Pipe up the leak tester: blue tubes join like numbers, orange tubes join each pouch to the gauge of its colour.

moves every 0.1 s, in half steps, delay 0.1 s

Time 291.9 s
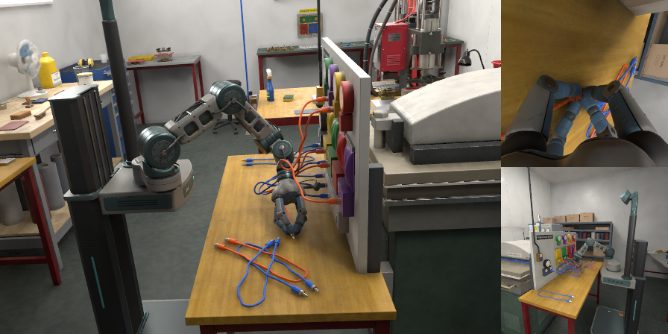C521 R519674563503569428431449449004t500481654i511500656m500504656r482500654e476578607

Rt500509496i482500489m500483489r515500492
Rt500501500i499500500m500499500r501500500
Rt500498500i502500500m500502500r498500500
Rt500497499i502500499m500503499r498500499
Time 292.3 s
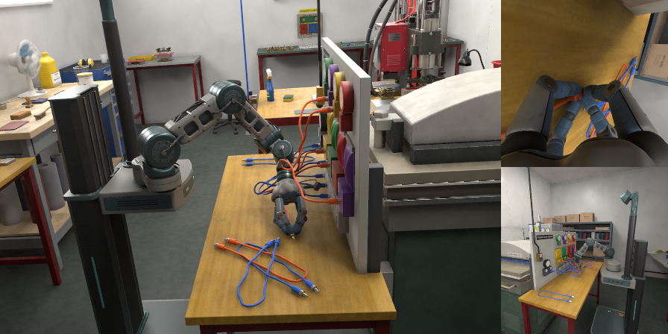C521 R519674563503569428431449449008t500479655i513500657m500506657r480500656e476578607

Rr499500499
Ri500500499
hold
hold
R500502500
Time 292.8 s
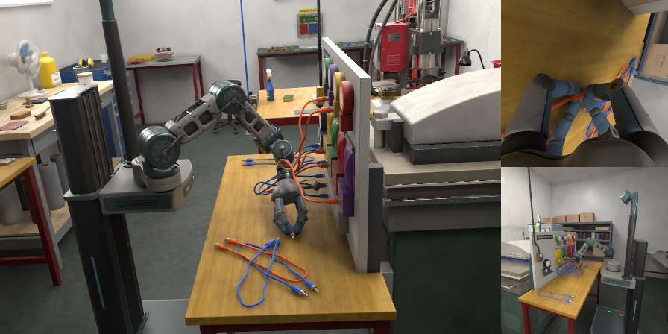C521 R519674563502569428431449449013t500477654i515500656m500509656r478500655e476578607

R499502498r499500500
R499502496
R500502494t500500501
hold
hold
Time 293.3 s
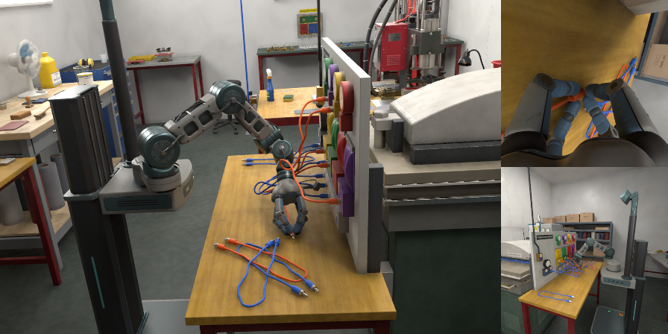C521 R519674562503569428431449448013t500477654i515500656m500509656r478500655e476578607

R499504496t500493503i497500501m500499502r494500503
hold
R499506498m500498502
Ri495500500m500497501
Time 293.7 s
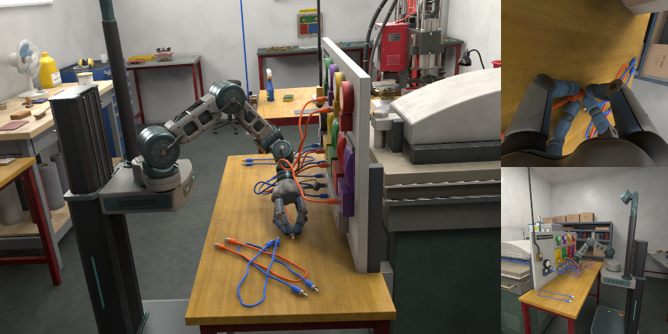C521 R519674562503569428431449449013t500477655i514500658m500509657r477500655e476577607

Ri494500499
Ri493500499m500497499
Rt500495502r496500502
Rt500507497i478500487m500478486r514500494
Rt500519490i462500470m500462470r531500481
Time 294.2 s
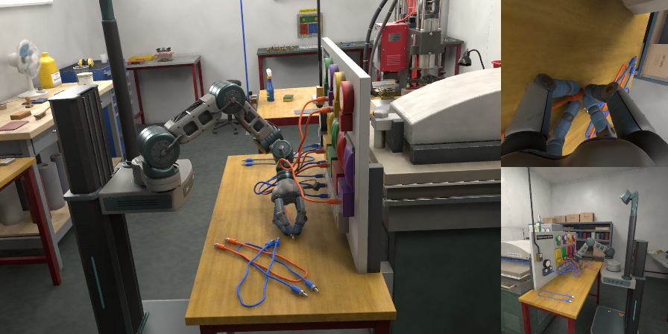C521 R519674562503569428431449449012t500477655i513500660m500508659r477500655e476577607

R501504496t500527483i452500454m500453453r542500468
Ri454500455m500454454r538500471
Rt500526484i454500456m500455455r535500473
R500500500m500456456
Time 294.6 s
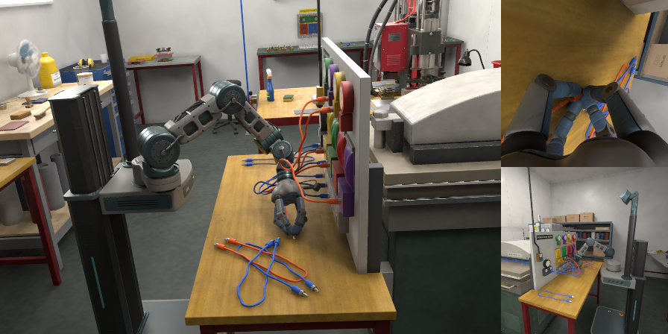C521 R519674562502569428431449449006t500479653i510500658m500504657r484500653e476578607

hold
hold
R494484500t500521488i458500464m500461464r529499480
R488462502502498499500t500517491i464500471m500466472r522499486e472476492
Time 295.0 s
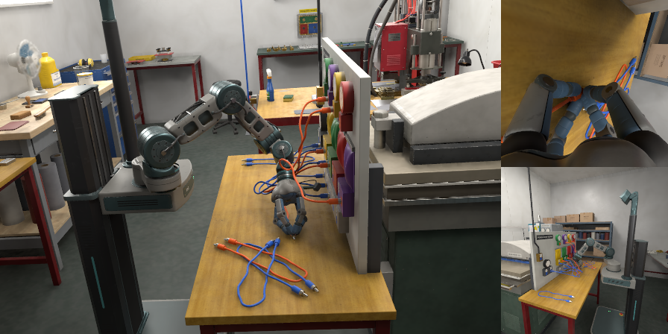C521 R519674562502569428431449449006t500479654i511500658m500504657r484500653e476578607

R480434508504494499500r522499486
R472414517506490500500r523499486
R472400525509484501500t500519490i461500469m500464470r525499484
R472396532511480501500t500522487i458500463m500460464r529499479
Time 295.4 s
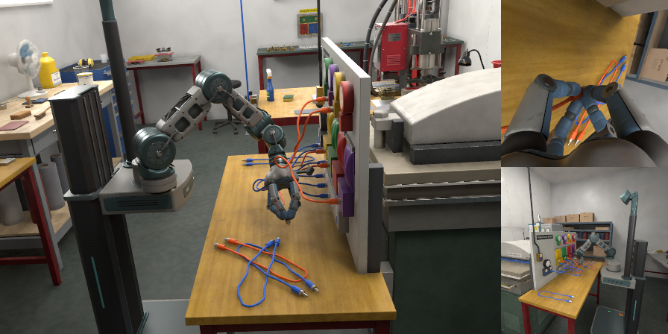C521 R515659565507572431434451443006t500479654i511500658m500504657r484500653e466568604

R473394536511476501500t500525485i455500458m500457459r533498475
R475394539511474501500t500526483i453500455m500457457r534498473
R480396544510472499500t500523486i452500455m500469466r532500474
R485396545510470497500
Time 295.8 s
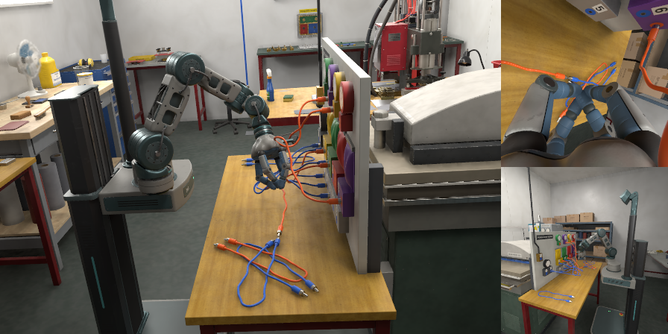C521 R509634574521578441448457426000t500482653i511500658m500493651r488500652e442548597

R491414538506474498500t500495505i494500499m500512507r494500506
R496456522502486499500i493500499m500508507
Rt500497504
Rt500502501i489500497r501500502
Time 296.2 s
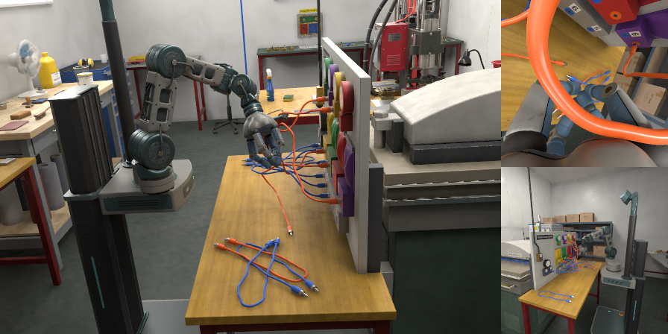C521 R508623579528579446457460419000t500478657i513500661m500496653r483500656e434544593

Rt500504500i488500496r504500500
R500500500500500500500t500505500i488500496r505500500
Rt500505500r505500500
Rt500505500r506500500
